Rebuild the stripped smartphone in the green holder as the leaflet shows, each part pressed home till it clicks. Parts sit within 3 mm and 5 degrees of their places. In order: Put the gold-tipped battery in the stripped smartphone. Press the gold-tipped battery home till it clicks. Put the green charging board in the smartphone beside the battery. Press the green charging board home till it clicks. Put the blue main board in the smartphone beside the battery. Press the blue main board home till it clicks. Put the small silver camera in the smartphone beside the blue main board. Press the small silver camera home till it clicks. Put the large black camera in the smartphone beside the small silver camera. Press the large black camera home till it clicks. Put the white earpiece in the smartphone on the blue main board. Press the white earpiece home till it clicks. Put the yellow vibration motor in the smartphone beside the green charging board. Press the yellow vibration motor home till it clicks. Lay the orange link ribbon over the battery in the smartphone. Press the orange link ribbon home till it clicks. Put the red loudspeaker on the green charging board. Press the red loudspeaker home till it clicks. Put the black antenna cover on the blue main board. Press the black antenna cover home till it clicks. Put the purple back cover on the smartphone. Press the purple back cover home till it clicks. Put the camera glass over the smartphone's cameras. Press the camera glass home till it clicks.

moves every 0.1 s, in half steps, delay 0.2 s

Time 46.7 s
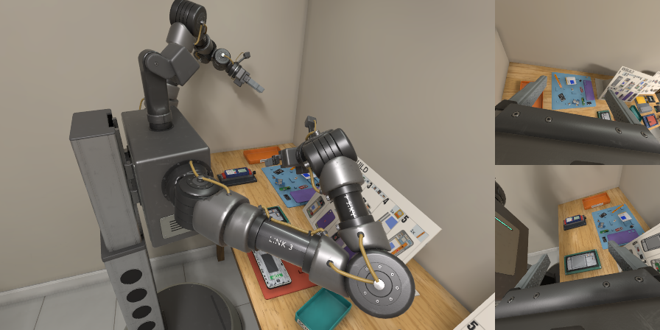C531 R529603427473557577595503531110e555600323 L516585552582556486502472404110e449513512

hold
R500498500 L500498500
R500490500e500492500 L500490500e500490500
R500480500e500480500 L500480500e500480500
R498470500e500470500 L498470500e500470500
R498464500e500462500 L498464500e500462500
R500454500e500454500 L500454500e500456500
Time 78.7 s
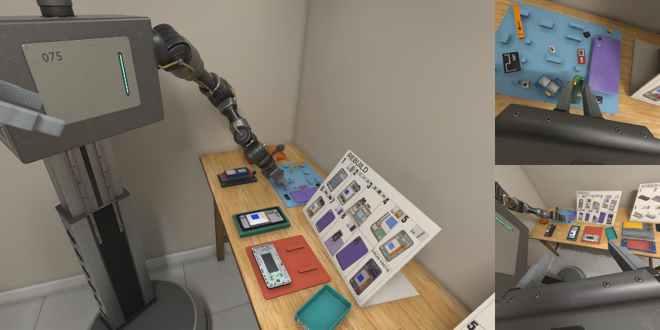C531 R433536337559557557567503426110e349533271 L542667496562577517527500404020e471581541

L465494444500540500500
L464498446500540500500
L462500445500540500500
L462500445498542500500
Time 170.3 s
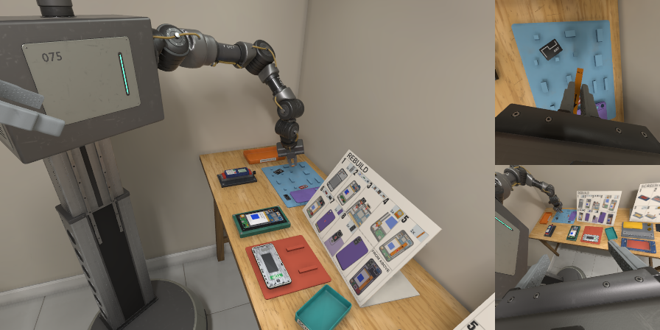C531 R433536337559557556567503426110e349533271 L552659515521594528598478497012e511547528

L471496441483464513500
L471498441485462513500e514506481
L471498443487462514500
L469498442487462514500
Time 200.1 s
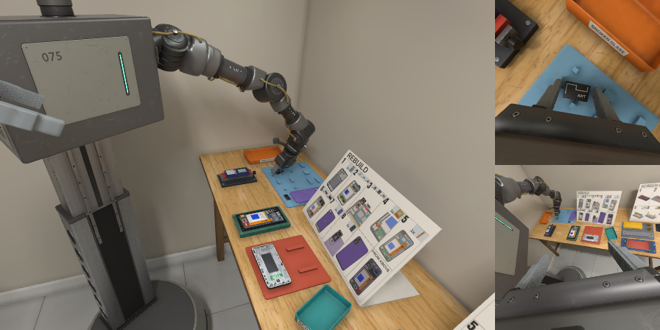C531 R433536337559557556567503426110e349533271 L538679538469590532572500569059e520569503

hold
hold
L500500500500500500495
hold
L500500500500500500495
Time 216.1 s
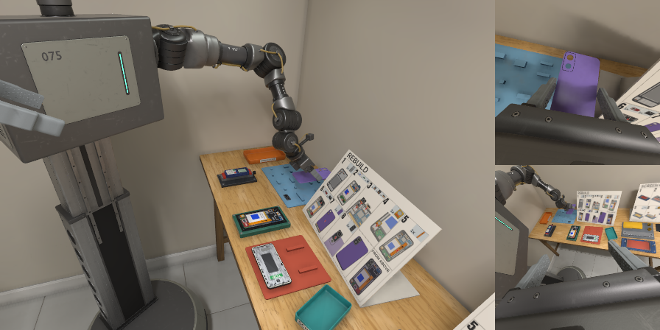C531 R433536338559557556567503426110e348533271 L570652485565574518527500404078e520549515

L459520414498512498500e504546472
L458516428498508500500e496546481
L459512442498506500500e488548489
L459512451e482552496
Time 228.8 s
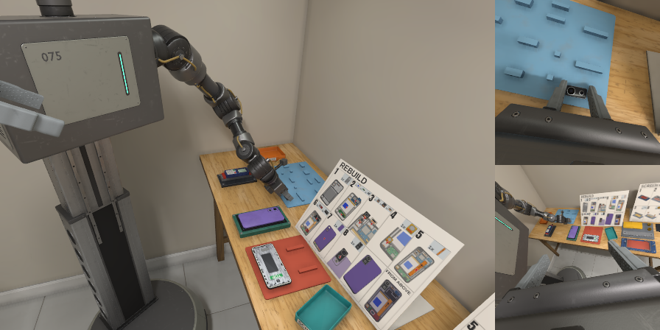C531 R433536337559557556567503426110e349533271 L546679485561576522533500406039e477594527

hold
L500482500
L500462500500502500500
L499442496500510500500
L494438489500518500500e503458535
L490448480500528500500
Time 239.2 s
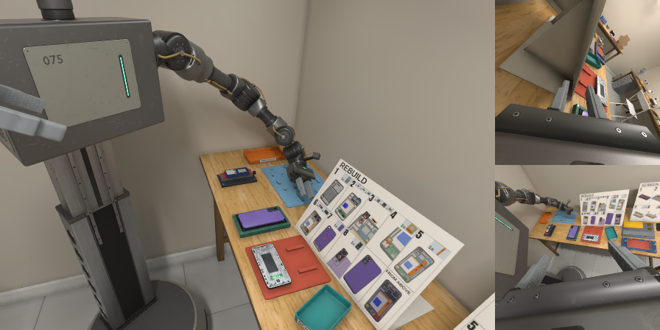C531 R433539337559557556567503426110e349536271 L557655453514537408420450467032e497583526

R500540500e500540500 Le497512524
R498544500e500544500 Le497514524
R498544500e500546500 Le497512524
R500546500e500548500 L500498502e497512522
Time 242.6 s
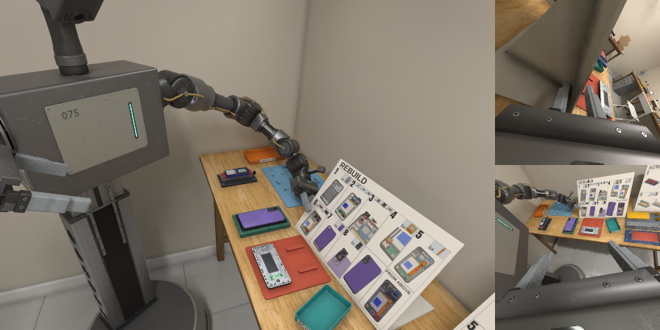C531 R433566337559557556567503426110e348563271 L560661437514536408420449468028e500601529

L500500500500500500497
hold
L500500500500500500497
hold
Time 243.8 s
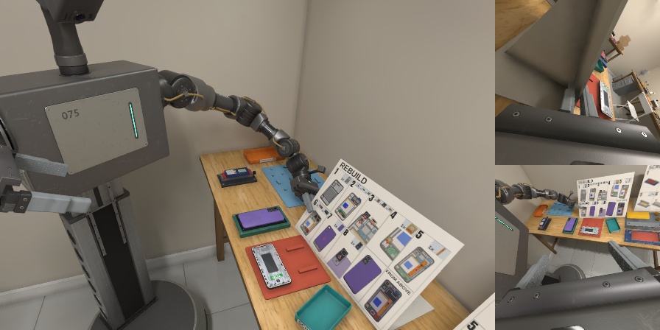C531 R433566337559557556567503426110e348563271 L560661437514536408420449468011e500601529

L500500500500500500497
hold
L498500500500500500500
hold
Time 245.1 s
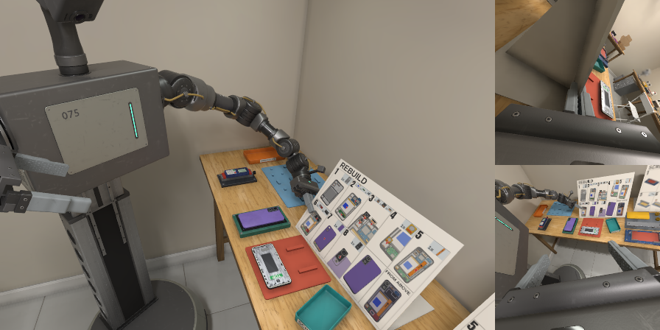C531 R433566337559557556567503426110e348563271 L560661438515537408420450467003e500601529

L516498530498506502500
L516498530500506500500
L516498530500506500500
L515500528500504500500
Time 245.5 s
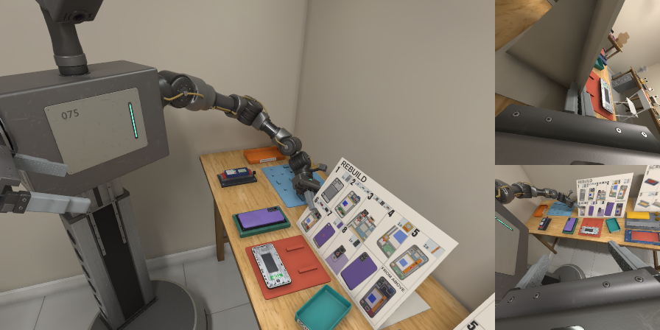C531 R433566337559557556567503426110e348563271 L562661443510536407419450471003e502599528

L513500527500504500500
L513498527500504500500
L514498530500506500500
L516498530500506500500
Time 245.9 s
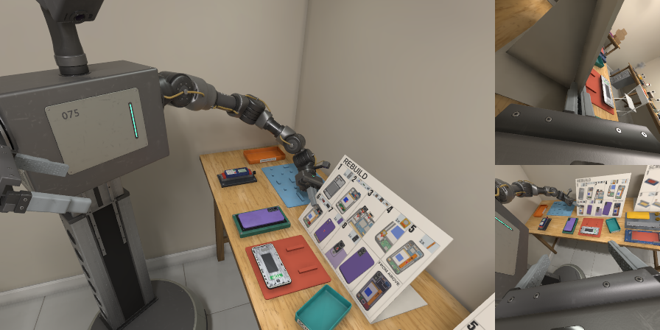C531 R433566337559557556567503426110e348563271 L565661448507536407417450474003e504598527

L516500530500506500500
L515500528500504500500
L513500527500504500500
L513500527500504502500
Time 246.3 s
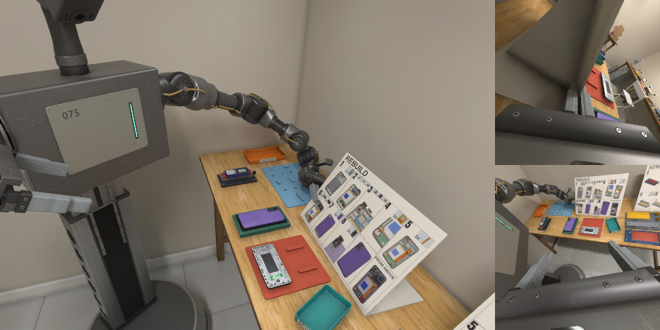C531 R433566337559557556567503426110e348563271 L568661454502536407416450478003e508596524

L513500525500504502500
L509500516
hold
L500500502500500500500
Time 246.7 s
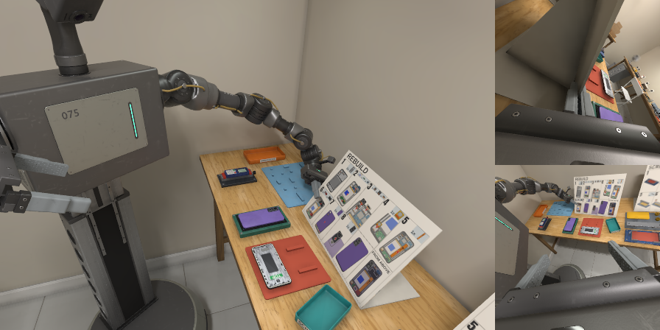C531 R433566337559557556567503426110e348563271 L570661459499536407416450481003e511595520

hold
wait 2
L500498500502500500529
hold
hold
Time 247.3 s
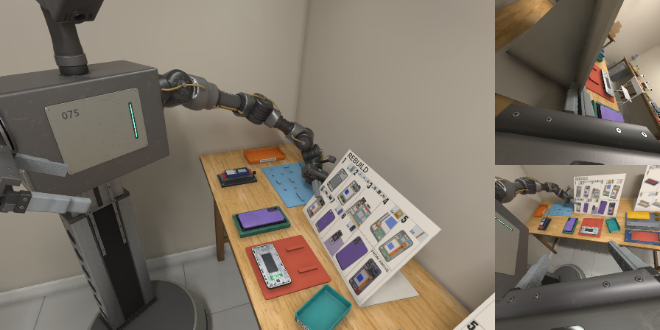C531 R433566337559557556567503426110e348563271 L570661460499536407415450481003e511595520

hold
hold
hold
L498500508
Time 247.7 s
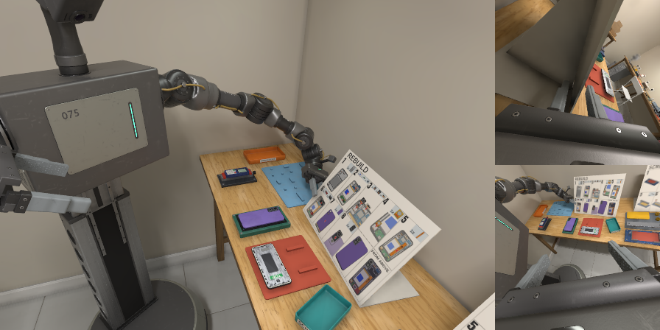C531 R433566337559557557567503426110e348563271 L570661460499537407415450481032e511595521

L495498523
L492496539
L488494549
L487494552
L487492554498498500500
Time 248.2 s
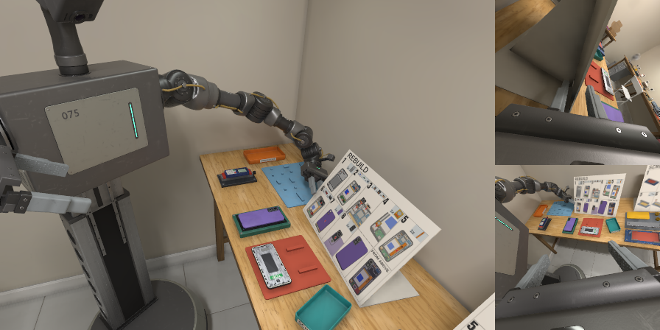C531 R433566337559557557567503426110e348563271 L569660465499537407416450481032e510593523

L484486550498496502528
L478478547500492502500
L475468542500490500500e457488550
L473466539500488500500
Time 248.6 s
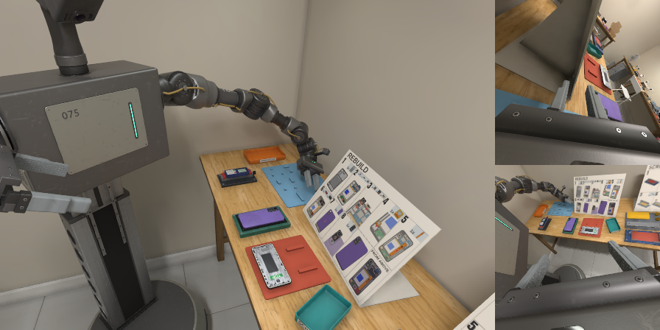C531 R433566337559557557567503426110e348563271 L566658475501536407416449480037e505591530

L474462537500488500500
L476464538500488500500
L479466534500490500500
L482470529498492500500
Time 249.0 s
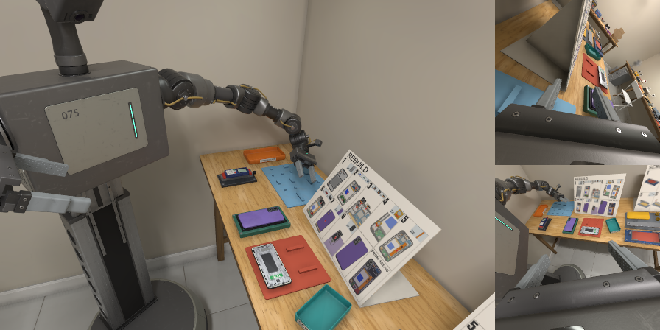C531 R433566337559557557567503426110e348563271 L561652482508537407418449473060e494589539

L490480518498494500500
hold
hold
hold
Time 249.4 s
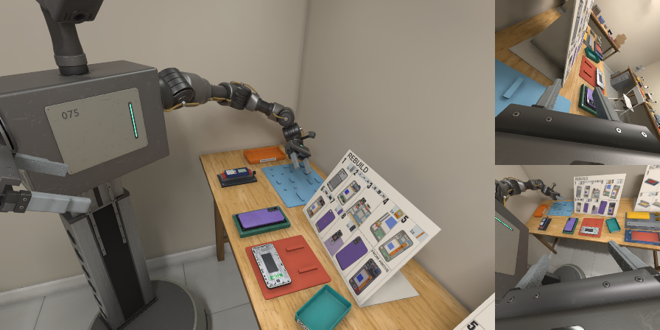C531 R433566337559557557567503426110e348563271 L558647487513536408420449469060e488588543

hold
hold
L498498500
hold
hold
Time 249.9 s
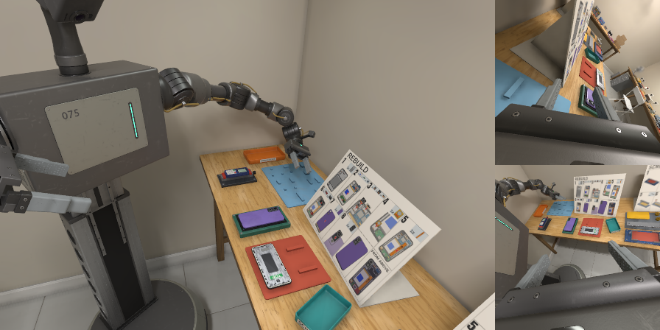C531 R433566337559557556567503426110e348563271 L558647487513536408420449469060e488589543

hold
hold
hold
hold
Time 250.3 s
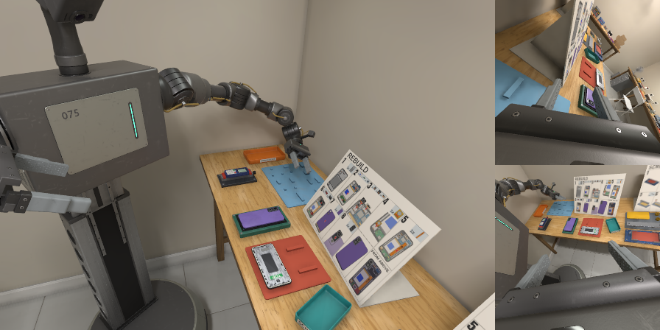C531 R433566337559557556567503426110e348563271 L558647487513536408420449469060e488589544

hold
hold
hold
hold
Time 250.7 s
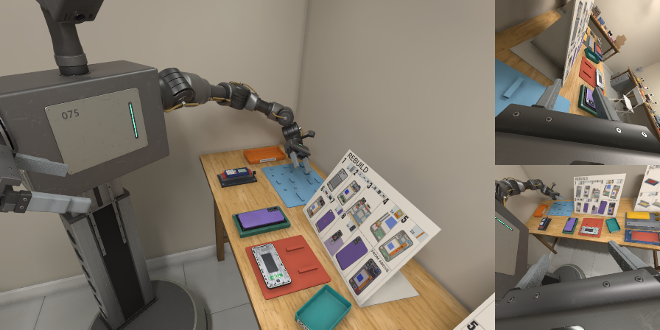C531 R433566337559557556567503426110e348563271 L558647487513536408420449469060e488589544

done
